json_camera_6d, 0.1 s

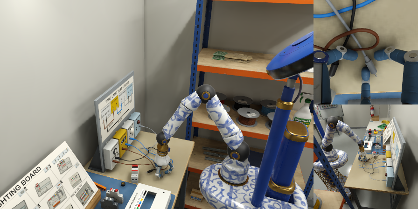R 27 403 1427, -3 89 46, 58 39 -72, 34, tips 0 -25 133, 22 13 132, -22 13 133. Base. Camera 1013, 1 -89 -46
{"arm": {"position": [0.027, 0.403, 1.427], "rotation": [0.814, -0.250, 0.524, 0.580, 0.391, -0.715], "gripper": 0.034, "thumb": [0.000, -0.025, 0.133], "index": [0.022, 0.013, 0.132], "middle": [-0.022, 0.013, 0.133]}, "base": [0.000, 0.000, 0.000]}

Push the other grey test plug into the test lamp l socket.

{"arm": {"position": [0.028, 0.402, 1.433], "rotation": [0.842, -0.234, 0.486, 0.539, 0.395, -0.744], "gripper": 0.037, "thumb": [0.000, -0.025, 0.134], "index": [0.024, 0.013, 0.134], "middle": [-0.022, 0.012, 0.133]}, "base": [0.000, 0.000, 0.000]}
